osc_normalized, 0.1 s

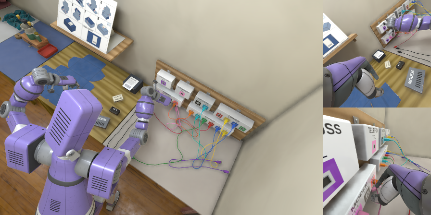R 684 -342 118, 51 -16 -84, -28 -96 2, 11, tips 15 28 124, 15 65 125, 6 43 74, -10 40 66. L 459 220 264, 0 -1 -100, -82 57 0, 15, tips 15 -25 124, 15 -68 125, 6 -43 75, -10 -40 67. Base. Camera -63 -382 1251, 51 5 -86, 27 -96 10

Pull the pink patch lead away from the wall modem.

[-0.033, -0.036, 0.034, 0.001, 0.002, 0.087, 0.76, 0.000, 0.000, 0.000, 0.000, 0.000, 0.000, 0.000, 0.000, 0.000, 0.000, 0.000, 0.000, 0.000, 0.000, 0.000, 0.000, 0.000, 0.000, 0.67, 0.000, 0.000, 0.000, 0.000, 0.000, 0.000, 0.000, 0.000, 0.000, 0.000, 0.000, 0.000, 0.000, 0.000, 0.000]
